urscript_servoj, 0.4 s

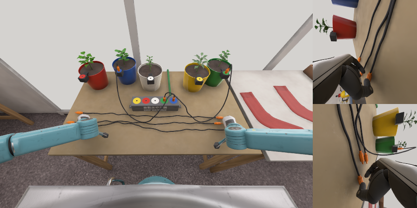R joints 63 61 -110 116 0 -84 74, 394 -401 15, 0 -64 -76, 100 1 0, 10, tips 18 29 106, 18 65 108, 6 43 74. L joints 45 55 -82 110 4 -98 70, 392 398 15, -19 62 -76, -96 -29 0, 10, tips 17 -29 106, 17 -65 108, 6 -43 74. Torso joints 325. Base. Head 0 54. Camera 135 0 592, 59 0 -81, 0 -100 0
servoj([1.0958, 1.0662, -1.9146, 2.0191, -0.0010, -1.4695, 1.2831]) # right
rq_move(229) # right
set_thumb([0.018, 0.029, 0.106]) # right
set_index([0.018, 0.065, 0.108]) # right
set_middle([0.006, 0.043, 0.074]) # right
servoj([0.7775, 0.9559, -1.4335, 1.9239, 0.0730, -1.7070, 1.2186]) # left
rq_move(228) # left
set_thumb([0.017, -0.029, 0.106]) # left
set_index([0.017, -0.065, 0.108]) # left
set_middle([0.006, -0.043, 0.074]) # left
set_torso([0.325])
set_base([0.000, 0.000, 0.0000])
set_head([0.0000, 0.9414])

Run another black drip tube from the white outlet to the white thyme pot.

servoj([1.0906, 1.0332, -1.9478, 1.9662, -0.0121, -1.4467, 1.3226]) # right
set_index([0.017, 0.065, 0.108]) # right
set_middle([0.006, 0.043, 0.075]) # right
servoj([0.7579, 0.9348, -1.4407, 1.8745, 0.0532, -1.6746, 1.2353]) # left
rq_move(227) # left
set_index([0.018, -0.066, 0.108]) # left
